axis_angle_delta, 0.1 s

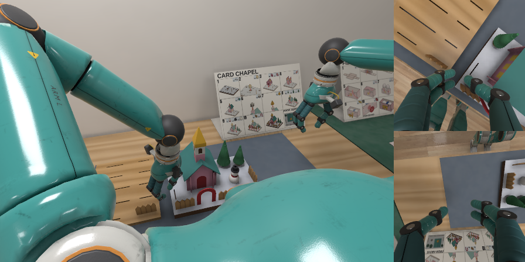R 426 -336 1021, 0 0 -100, 3 100 0, 42, tips 0 -30 145, 12 29 147, -12 29 147. L 369 159 919, 15 12 -98, 53 -84 -2, 16, tips 0 17 145, 12 -16 146, -12 -16 146. Base. Camera -69 156 1429, 80 -18 -58, -24 -97 -3

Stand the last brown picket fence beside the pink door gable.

right position: 0.0 0.0 0.1; rotation: -0.05 -1.00 -0.08 0.1; gripper: 4.2; thumb: 0.0 0.0 0.0; index: 0.0 0.0 0.0; middle: 0.0 0.0 0.0
left position: 0.5 1.1 0.1; rotation: 0.06 -0.17 -0.98 17.8; gripper: 1.5; thumb: 0.0 0.0 0.0; index: 0.0 0.0 0.0; middle: 0.0 0.0 0.0
